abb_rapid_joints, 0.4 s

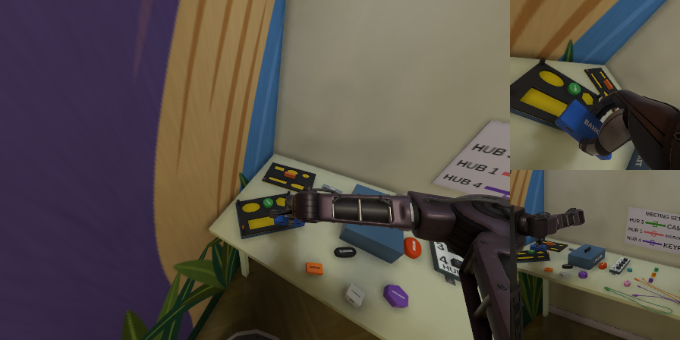R joints 89 26 -108 113 43 -68 89, 486 5 904, -1 0 -100, 98 21 -1, 39, tips 13 13 104, 20 64 105, 6 65 105, -9 35 47, -18 35 43. Torso joints 664. Base. Camera 133 22 1394, 73 21 -65, 28 -96 0
MoveAbsJ [89.2,26.4,-108.1,113.3,43.3,-68.3,88.9], vmax, fine, tool0;
g_MoveTo 38.6;
Set_thumb [12.7,13.2,104.4];
Set_index [19.6,64.3,105.0];
Set_middle [5.7,64.5,105.1];
Set_ring [-8.8,35.4,46.9];
Set_little [-18.3,34.9,42.9];
Set_torso [663.7];
Set_base [0.0,0.0,0.0];

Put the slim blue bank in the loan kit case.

MoveAbsJ [86.9,12.2,-111.9,97.3,44.3,-55.2,79.9], vmax, fine, tool0;
g_MoveTo 24.0;
Set_thumb [13.7,27.2,102.4];
Set_index [19.3,56.7,104.0];
Set_middle [5.5,58.0,103.6];
Set_ring [-8.6,35.2,46.8];
Set_little [-18.0,35.1,43.1];
Set_base [0.0,-0.2,0.0];
